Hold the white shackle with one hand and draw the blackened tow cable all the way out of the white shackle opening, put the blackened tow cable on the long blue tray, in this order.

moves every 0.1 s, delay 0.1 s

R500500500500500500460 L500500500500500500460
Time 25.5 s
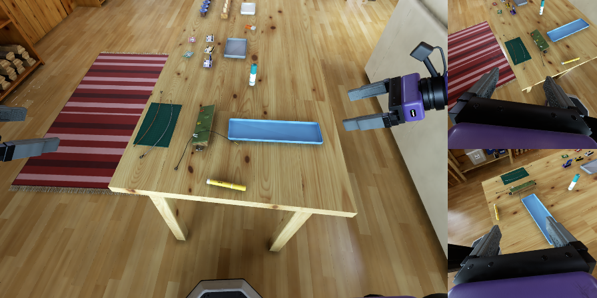C554 R574592344428562533539497592094e635571246 L410582320535567566579518441094e372596219

R495502501500499500460 L503503501500500500460
R488505504500499500460 L508508504500499499460
R475510508500497500464 L517518508500497498468
R461516512499496500500 L526529513500496496500
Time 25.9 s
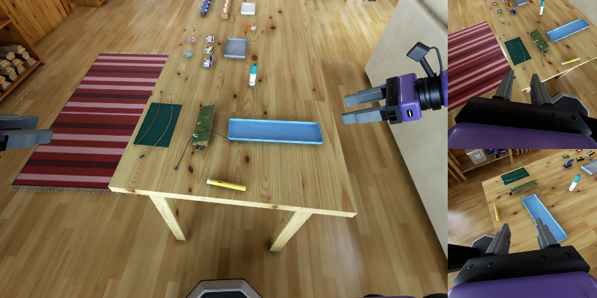C554 R571593345428562532538497592022e634570248 L412584321535566566579517441022e372596220

R449520516499494499500 L533538517501494496500
R441524518499493499500 L539544520501494495500
R437525519500493499500 L542547521501494495500
R436526519500493500500 L544548521501494494500
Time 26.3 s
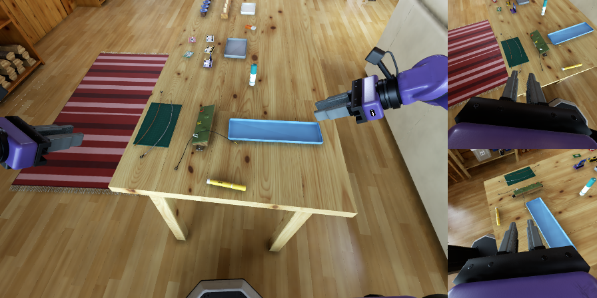C554 R554600351427563526531498595022e631565261 L424597327533564569584513447022e372596220

R436526519500493500500 L544549521501493494500
R436526519499493500500 L544548521501493494500e487459530
R437525519500493500500 L542547521502493494500e485431542
R439524518500494500500 L538545520502493495500e492409559
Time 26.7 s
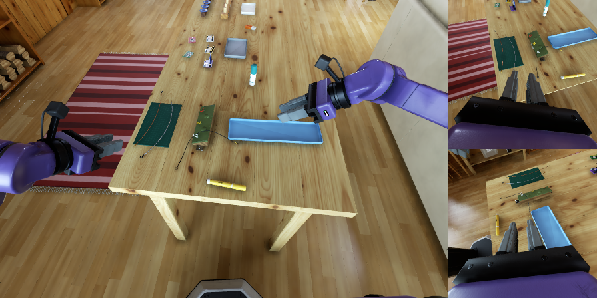C554 R534609356425563519524498597022e622562277 L437612334531562572588509454022e368585229

R440523518500494500500 L538546518501494495500e505410573
R440524518500494500500 L542547518500495495500
R438525519500493500500 L546548519500496494500
R436525520500493500500 L547549520501496493500
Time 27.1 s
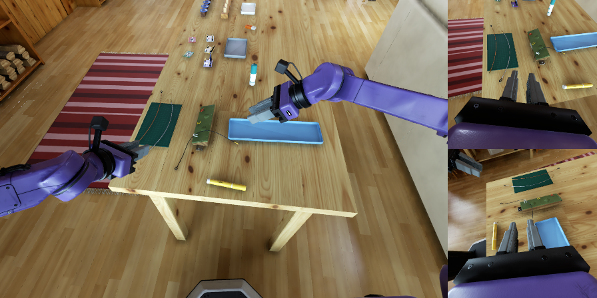C554 R515616362424564513516499599022e609563292 L448626341528560575592505461022e371560253

R435525520500493500500 L544550520501496493500
R435525519500493500500 L536550518
R436526518500493500500 L527546515501498497500
R437527518500493500500 L518539512
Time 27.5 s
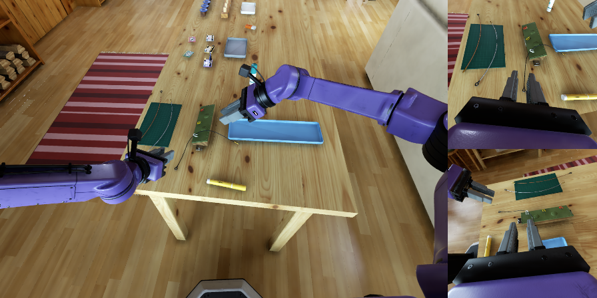C554 R495624368423564506508500600022e591569303 L460642346529558576593500464022e381565273

R441531517500494500500 L511528509
R451537513 L505516505
R464541508500498500500 L502507502
R477538504
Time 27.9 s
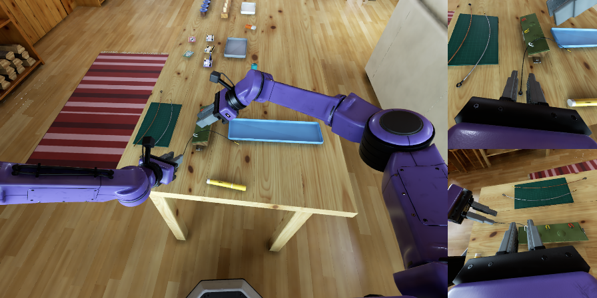C554 R478635372423564501502500600022e571578308 L463649349529558577594500465022e385569278

R487530502
R494518501
L500500500
hold
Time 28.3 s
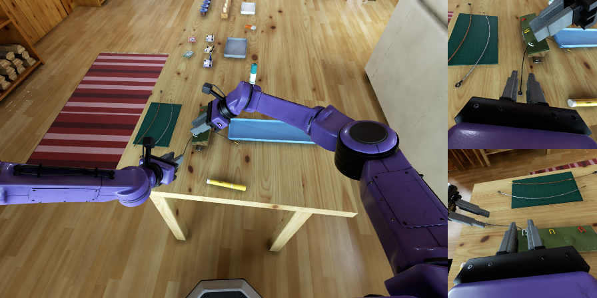C554 R475642373423564501502500600022e566583308 L463649349529558577594500465022e384569279

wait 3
R500500500
L500500500
hold
hold
R498503500 L502503503
R495508501 L504507507
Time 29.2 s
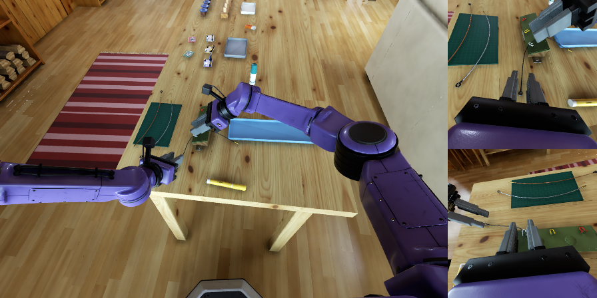C554 R474643373423564502502500600022e566584308 L463649349529557577594500465022e384569279

R494512501 L505510509
R494513501 L505512509
R496512500 L503512506
R498510500 L502510503
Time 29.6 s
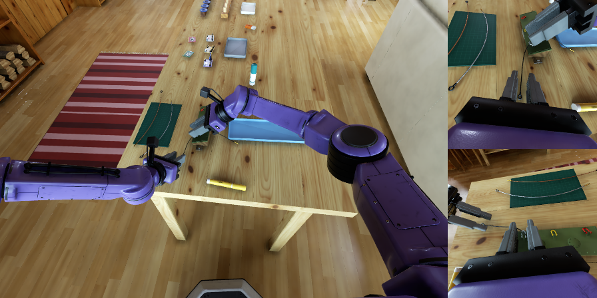C554 R473646373423564501502500600022e562586308 L464653352529558577594500465022e387571281

R500507501 L501507501
R500505500
hold
R500501500500500500496 L500500500500500500496
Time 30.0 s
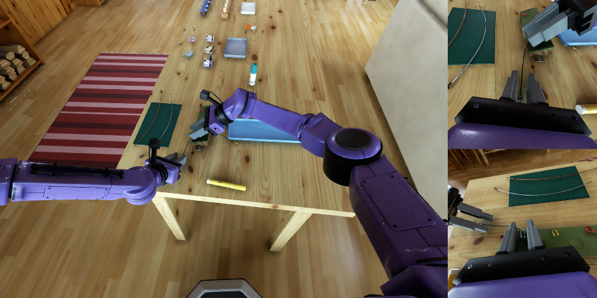C554 R473648373423564502502500600022e561587307 L465655352529558577594500465022e388573282

hold
R500499500500500500496 L500500500500500500496
hold
R500500500500500500496 L500500500500500500496
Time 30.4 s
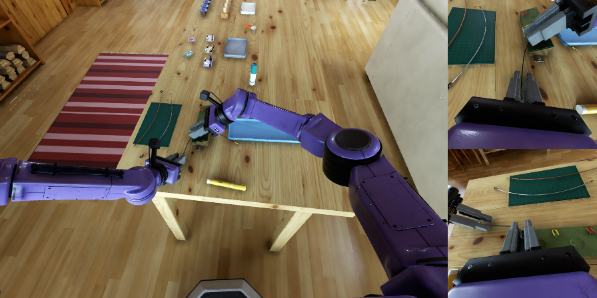C554 R472648373423564502502500600014e561587307 L465655352529558577594500465013e388573282

hold
R500500501500500500497 L500500500500500500497
hold
L500500500500500500497
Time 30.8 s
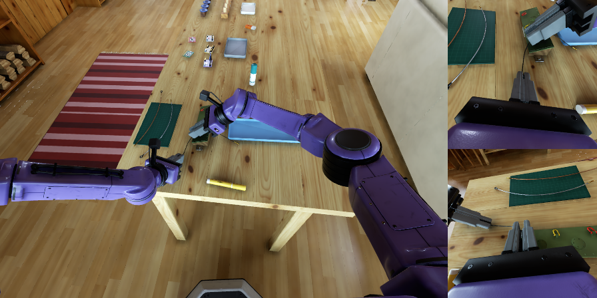C554 R472648373423564501502500600009e561588308 L465655352529557577594500465002e387573282

hold
R500500501500500500497
hold
hold
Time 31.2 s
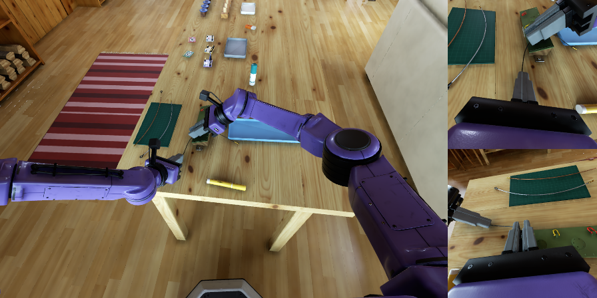C554 R472648373423564501502501600009e561587308 L465655352529557577594500465000e387573282

L495496502500501500500
L490492503500503500500
L484488504500504500500
L479487505500505500500
L473486507500506500500
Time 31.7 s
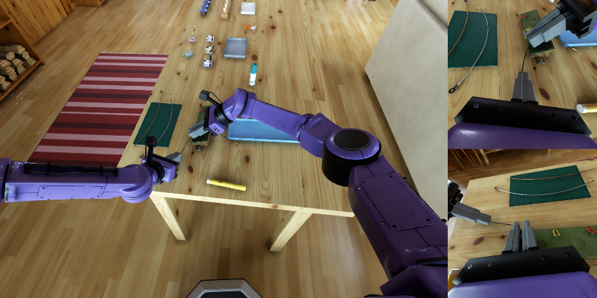C554 R472648373423564501502501600009e561588308 L461652353531557576593500462000e384570279

L467487508500508500500
L462486510500509499500
L460488510500510499500
L459487510500510500500
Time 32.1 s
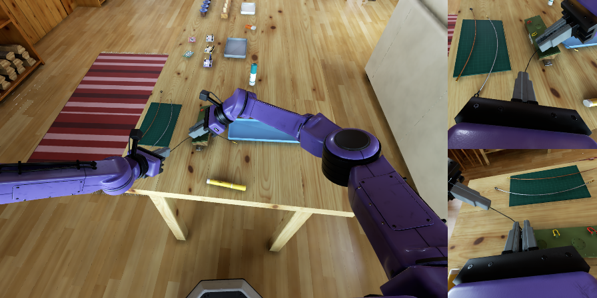C554 R472648373423564501502501600009e561588308 L451648355537557573589500454000e378567270

L459488510500510500500
L458488510500510500500
L458488511500510500500
L458488511500510500500
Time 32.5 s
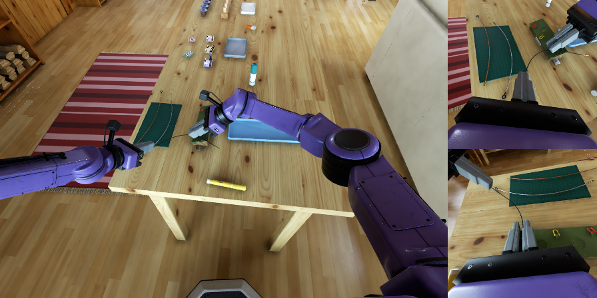C554 R472648373423564501502501600009e561588308 L438644358545557569583500445000e374564263

L459488510500510500500
L458488510499510500500
L458488510500510500500
L458487511500510500500
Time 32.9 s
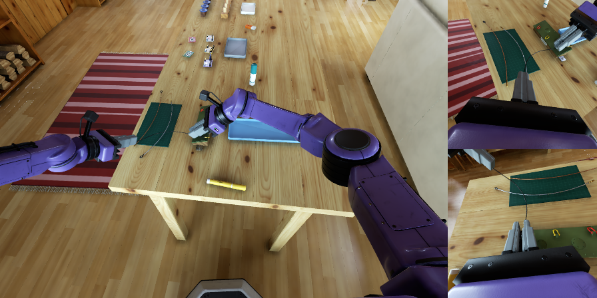C554 R472648373423564501502501600009e561587308 L425640361553557563577500436000e374562260

L458488510500510500500
L459488510500510500500
L460488510500510500500
L464489509500509501500
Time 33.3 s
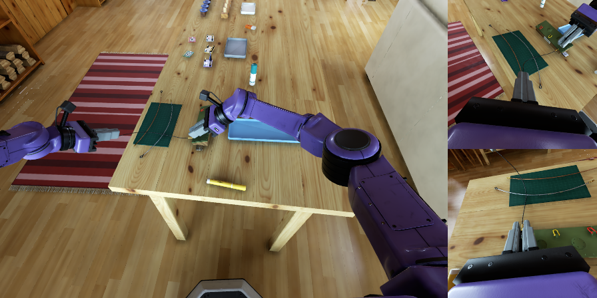C554 R472648373423564501502501600009e561587308 L412636364559557557569500428000e374562261

L470491507500507501500e503505509
L480494505500505500500
hold
hold
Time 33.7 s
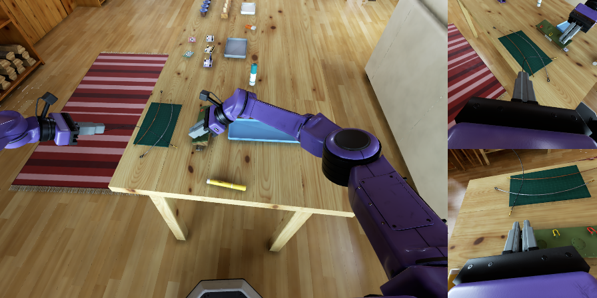C554 R472649373423564501502501600009e561588307 L403634367563557552564500423000e375564264

hold
hold
hold
hold
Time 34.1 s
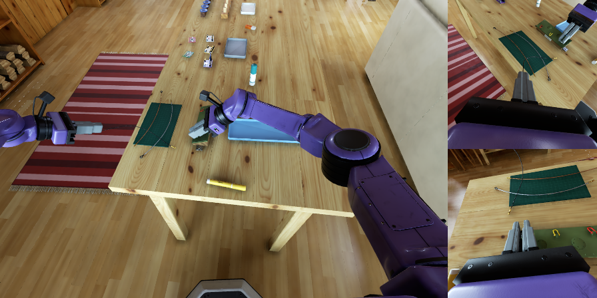C554 R472649373423564501502501600009e561588307 L402634367564557552563500422000e375564264

R500500501501500500515 L505493500
L511485501
L520470501500501500500
R501498500 L528458501
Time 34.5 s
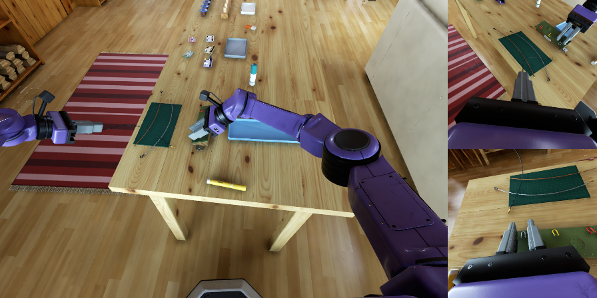C554 R472649373423564501502500600024e561588307 L404631367564557552563500423000e375562263

R504491499 L535448501500502500500
R508482499 L539443502500502499500
R514471499500501500500e523477504 L540441502
R521464498500501500540 L540440502501502499500e506474496
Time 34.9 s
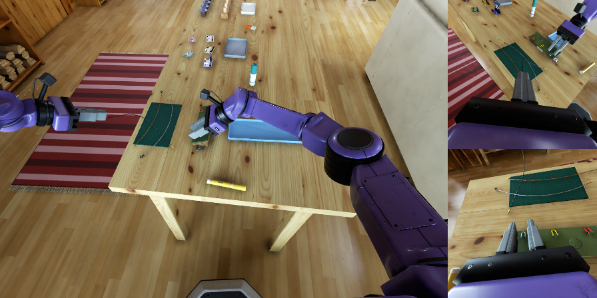C554 R474646373423564502502500600024e565585308 L414616368565557551562500421000e376554261

R534465494500502501540 L540440502e508473497
R547471489500502501540 L541440501501502499500e510473499
R560478485500503502530 L543440501501502499500e513471501
R568482483500503502500 L545442501500503499500e515471504
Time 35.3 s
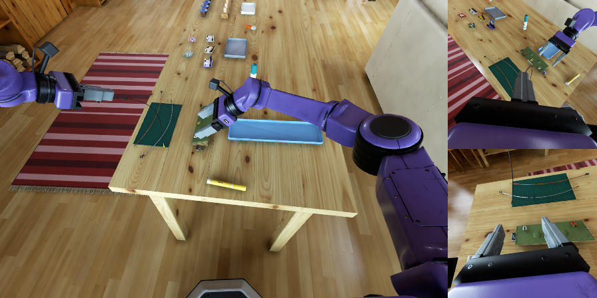C554 R484635372423564504504499600094e581576307 L427597368566556550561500420000e379545260

R571485482500503502500 L549446502500503499500e518472507
R572486481500503502500 L553452502501503499500
R572487481499503502500 L559461503501503499500
R573487480499503503500 L564469503501503499500
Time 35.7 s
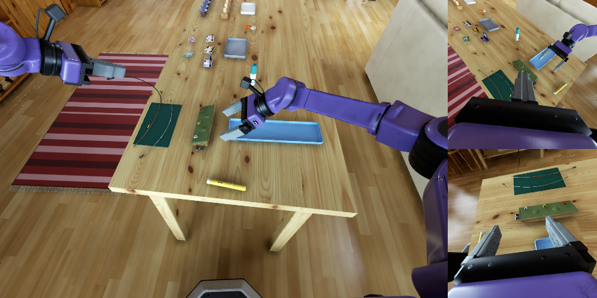C554 R506631366422562508509499600094e602573298 L442580369568555548558500419000e385536263

R573487481499503503500 L568479504501504498500
R573487481500504503500 L571487503501504498500
R573487481500504502500 L572494503501504498500e528491525
R572487481500504502500 L572497503502504498500
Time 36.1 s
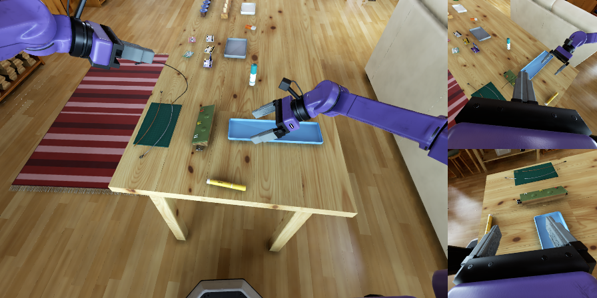C554 R529626360420559511513499599094e618572284 L463573370571554546555500416000e394530269

R572487481500503502500 L571499503502504498500
R573487481500503502500 L572499504502504498500
R573487481500503502500 L572499504501504498500
R574487482500504502500 L572500504501504498500
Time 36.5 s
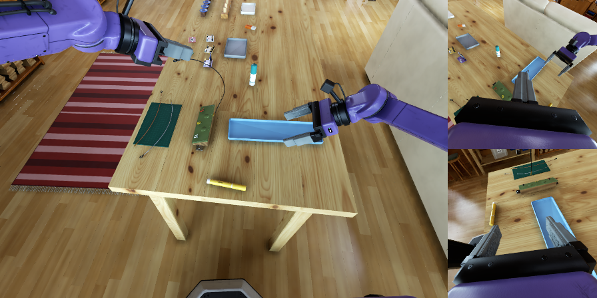C554 R552622355420558515517499598094e628572269 L486573372574552544551500414000e405528278

R573487482500504502500 L572501504501504498500
R573488481500504502500 L572501503501504498500
R573487481500503502500 L571503503501503498500
R573487481500503502500 L570504504501503498500
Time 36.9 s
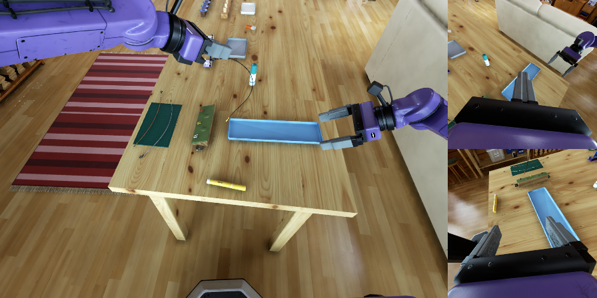C554 R574618349419556519522499598094e633572256 L509573373576550540547500412000e419528286

R572487482500503502500 L567506504502503498500e546512520
R568488483500504503500 L563508504e545515519
R556490486 L560509504501502498500
R542492489 L558510504
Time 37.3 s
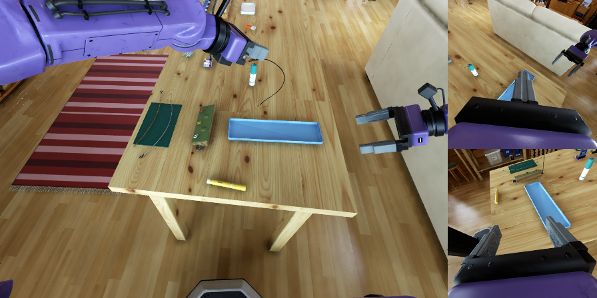C554 R596614343419554522526499597094e634573248 L530575374578549538544500410000e434532292

R526495493 L558511504501501499500
L558513504501501499500
L557514503501501499500
R501500500500501500500 L555513503501501499500
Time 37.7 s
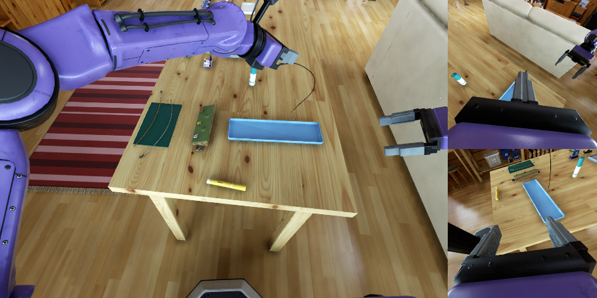C554 R605612341418553523527500596094e635573247 L549579375579548537542500409000e450538295

L546511503501501499500
L536508503501501499500
L522505502
hold
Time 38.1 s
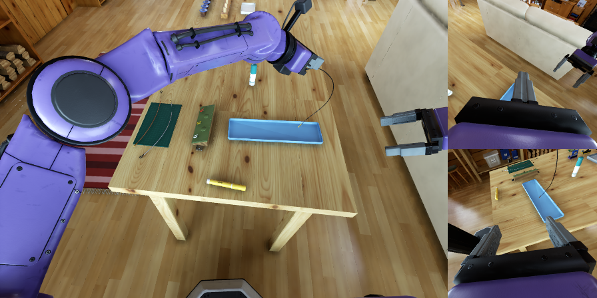C554 R605612341419553524528500596094e634573246 L564582376580547536541500409000e463546295

hold
hold
hold
hold
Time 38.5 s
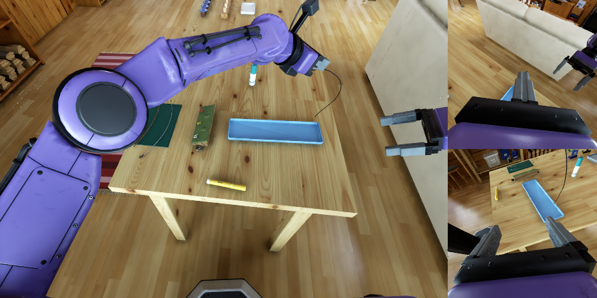C554 R605612341419553524528500596094e635573246 L565583376581547536541500409000e464547295

hold
hold
hold
hold
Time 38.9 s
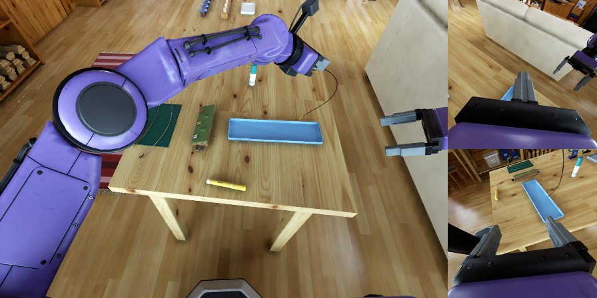C554 R605612341419553524528500596094e635573246 L565583376581547536541500409000e464547295

hold
hold
hold
hold
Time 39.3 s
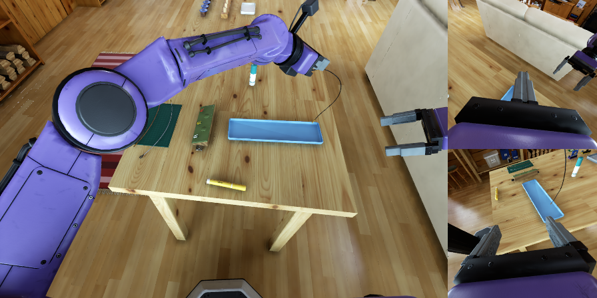C554 R605612341419553524528500596094e635573246 L565583376581547536541500409000e464547295

hold
hold
hold
hold
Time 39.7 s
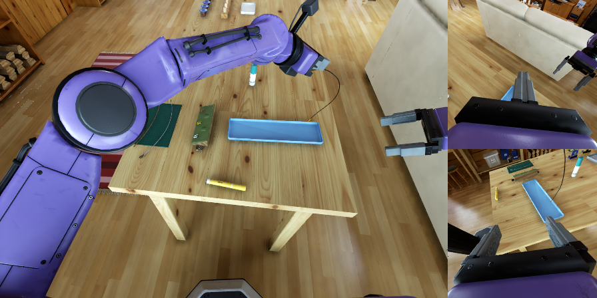C554 R605612341419553524528500596094e635573246 L565583376581547536541500409000e464547295

hold
hold
hold
hold
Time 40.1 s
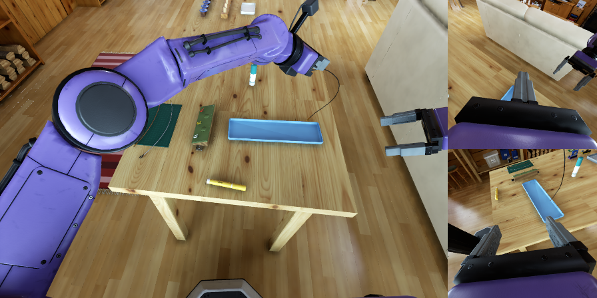C554 R605612341419553524528500596094e635573246 L565583376581547536541500409000e464547295

hold
L503507497
L507515494
L512526490
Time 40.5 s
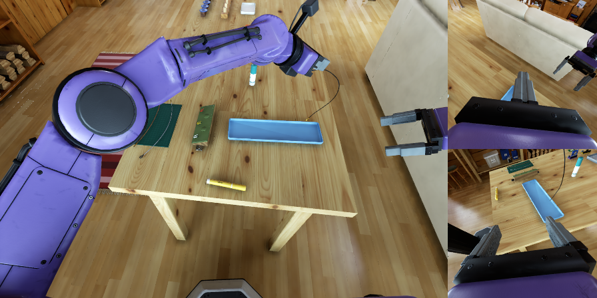C554 R605612341419553524528500596094e635573246 L566584375581547536541500409000e464547295

L513533487
L504536488500500501500
L490536491499501502500
L472529497499501503500
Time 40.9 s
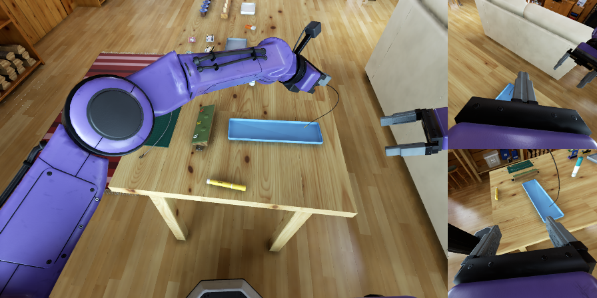C554 R605612341418553524528500596094e634573246 L568595372580548536541500409000e464550296

L461523502499502503500
L455520505499502503500
L455521506499502503500
L456524507498502503500e463508508
